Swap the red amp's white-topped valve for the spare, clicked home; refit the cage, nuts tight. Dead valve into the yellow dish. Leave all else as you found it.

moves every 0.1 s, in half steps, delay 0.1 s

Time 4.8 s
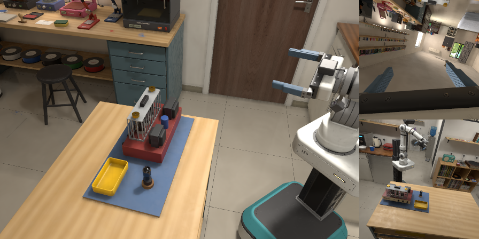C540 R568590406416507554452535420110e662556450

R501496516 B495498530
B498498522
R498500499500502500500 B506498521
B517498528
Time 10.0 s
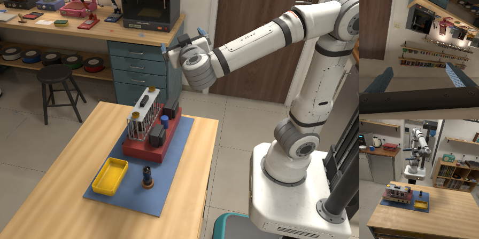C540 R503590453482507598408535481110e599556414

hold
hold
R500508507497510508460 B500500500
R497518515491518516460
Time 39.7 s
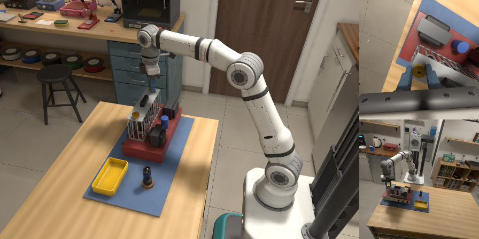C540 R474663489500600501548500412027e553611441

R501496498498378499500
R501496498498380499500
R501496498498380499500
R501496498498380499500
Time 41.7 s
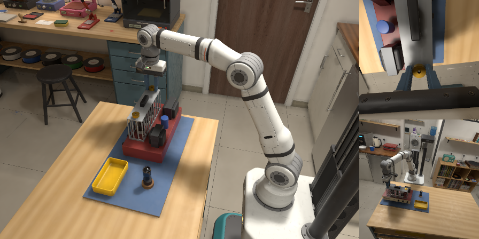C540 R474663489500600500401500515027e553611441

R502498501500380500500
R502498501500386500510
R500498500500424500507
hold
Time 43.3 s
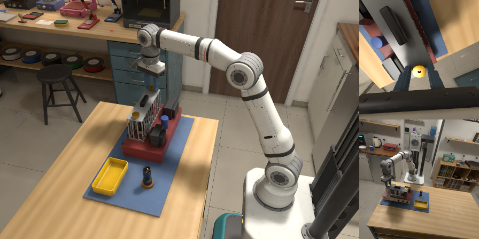C540 R474663489500600499433500574034e553611441

R500498500500622500500
R502500501500622500500
R502498501500620500500
R500500500500620500500
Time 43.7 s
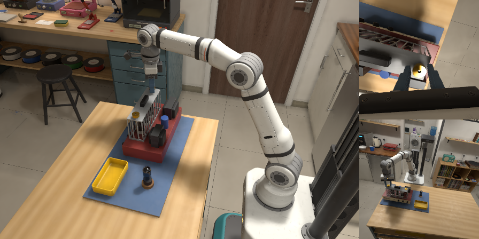C540 R474663489500600500510500599034e553611441

R500500500500622500500
R500500500500622500500
R500498500500620500500
R500500500500620500500
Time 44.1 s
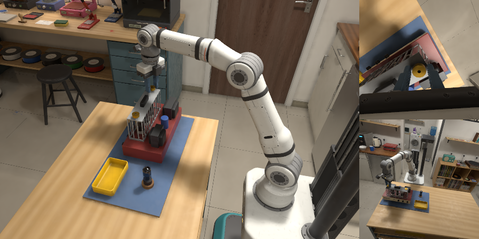C540 R474663489500600500574500567034e553611441

R500500500500620500500
R501500498502622501500
R500498500502622501500
R500498500500620500500
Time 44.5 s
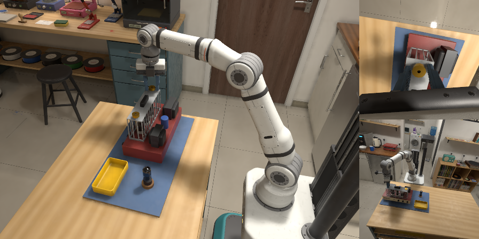C540 R474663489500600500600500491034e553611441

R502500501500620500500
R500500500500620500500
R501498498502620501500
R500500500500620500500
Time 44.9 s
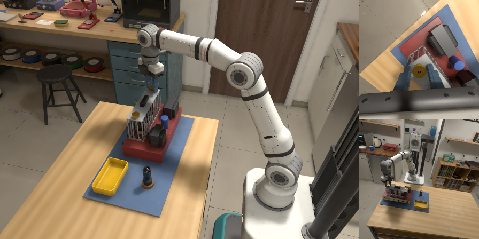C540 R474662489500600500552500414034e553611441

R500500500500622500500
R500500500500614500500
R500500500502576501500
hold
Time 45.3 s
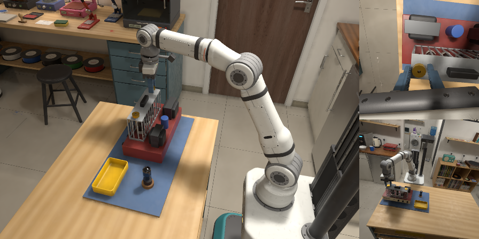C540 R474663489501600500475500403034e553611441

hold
R500498500500500500480
hold
hold
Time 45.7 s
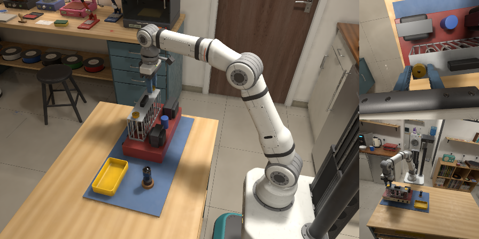C540 R474663489500600500469500405032e553611441

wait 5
R500502500
hold
hold
R500502500500456500500
R500502500500414500500
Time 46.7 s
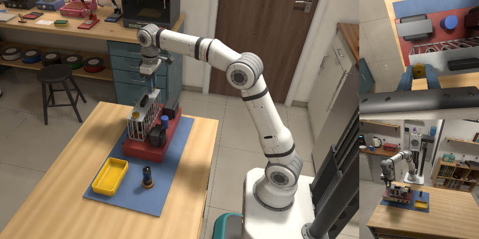C540 R474663489500600500469500405025e553611441

R500502500498390499500
R500502500498388499500
R500502500500386500500
R500502500500386500500
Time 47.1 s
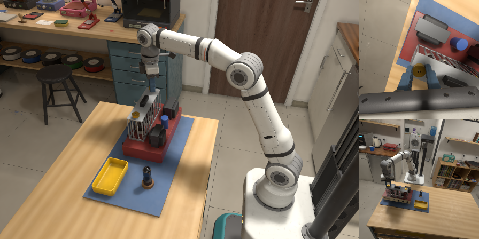C540 R474662489500600500542500409025e553611441

R500502500498388499500
R500502500500388500500
R501502498500388500500
R501502498500388497500
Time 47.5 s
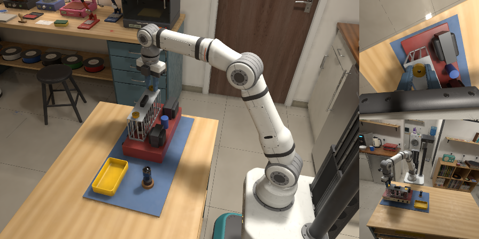C540 R474662489499600500590501456025e553611441

R501502498501388498500
R501502498500388500500
R501502498498388499500
R501502498500388497500
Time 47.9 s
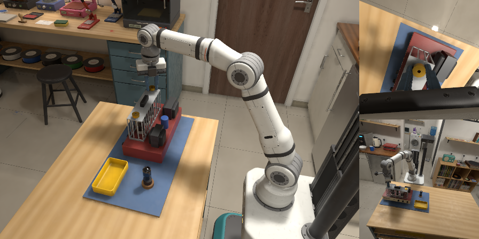C540 R474662489499600500595501531025e553611441

R501502498500388497500
R501502498500388497500
R501502498501388498500
R501502498501388498500
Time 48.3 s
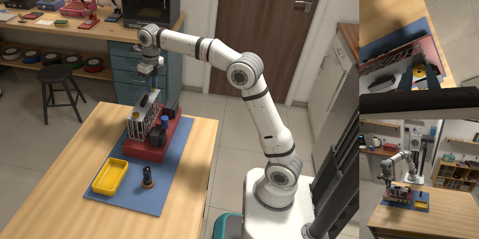C540 R474662489499600500547500588025e553611441

R501502498500388497500
R501502498500386497500
R503502500501386498500
R503502500500388500500
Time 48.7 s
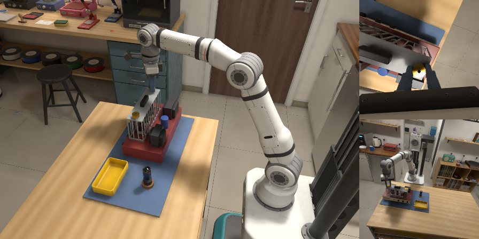C540 R474662489500600500462500593025e553611441

R503502500500388500500
R503502500501388498500
R503502500501388498500
R502502501500388500500
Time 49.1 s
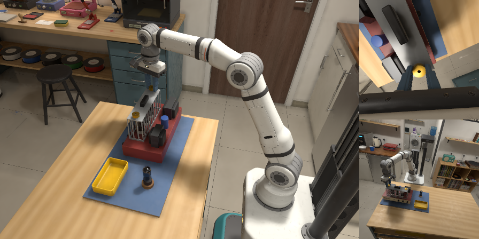C540 R474662489500600500413500548025e553611441

R502500501498386499500
R502498501501382498500
R502498501501380498500
R501496498500386500500
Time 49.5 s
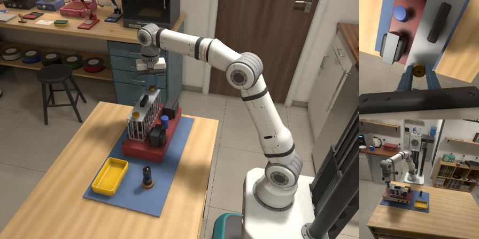C540 R474662489500600500407500462025e553611441

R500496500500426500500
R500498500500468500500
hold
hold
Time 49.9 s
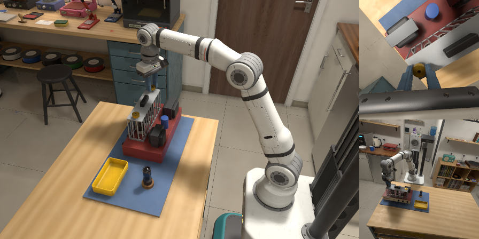C540 R474662489500600500432500427025e553611441

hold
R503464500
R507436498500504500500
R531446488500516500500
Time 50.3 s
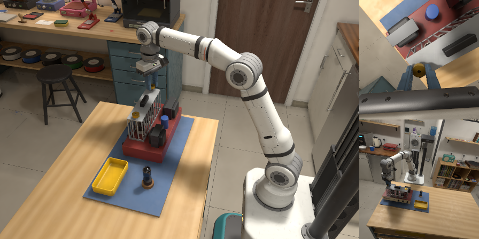C540 R474658489500600500432500427025e553611441

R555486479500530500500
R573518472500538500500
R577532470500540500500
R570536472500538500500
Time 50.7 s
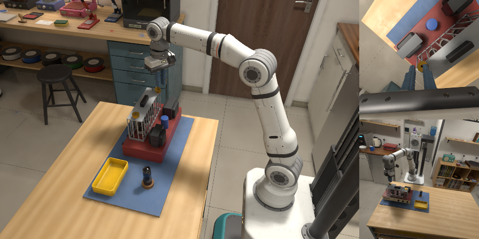C540 R485656485500600500419500442014e561606437

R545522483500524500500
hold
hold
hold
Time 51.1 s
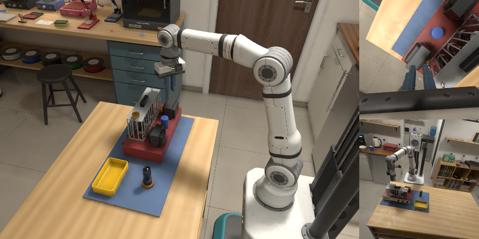C540 R493660483500600500411500454014e571601432

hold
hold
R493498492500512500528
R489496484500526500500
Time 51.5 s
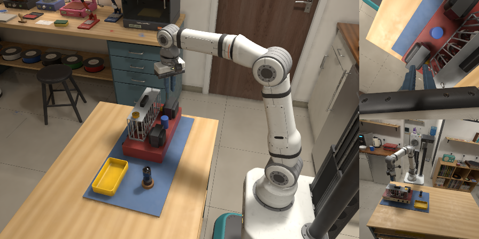C540 R492660482500600500410500456014e570602432

R485494477500536500500
R482494474500538500500
R482492474500540500500
R481492476500540500500
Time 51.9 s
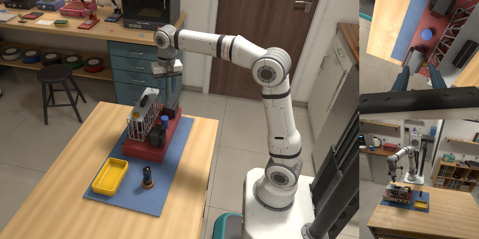C540 R490659478500600500403500477042e569602431

R482492474500540500500
R482492474500540500500
R480494473500540500500
R482494474500540500500
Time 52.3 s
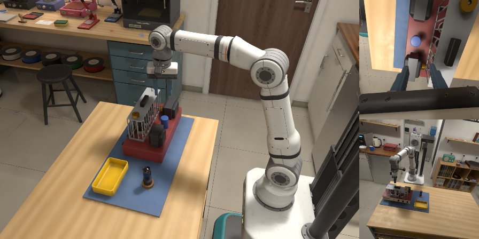C540 R486657473500600500400500505042e568602430

R482494474500540500500
R482492474499540502500
R482492474499542502500
R482492474500540500500
